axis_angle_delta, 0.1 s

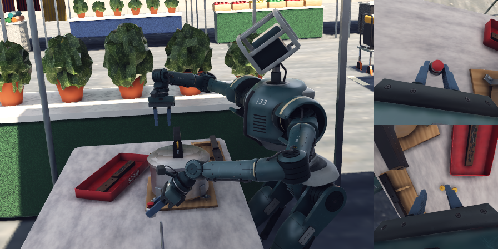R 388 -366 182, 7 19 -98, 92 -39 -2, 44. L 597 220 80, 68 -30 -67, -40 -92 0, 31. Base. Camera 888 1583 793, -28 -91 -30, -95 31 -5

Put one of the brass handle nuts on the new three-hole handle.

right position: -0.2 -2.9 -5.2; rotation: -0.90 0.30 -0.33 6.2
left position: 0.0 0.0 0.0; rotation: 0.33 -0.92 0.23 0.1; gripper: 0.0
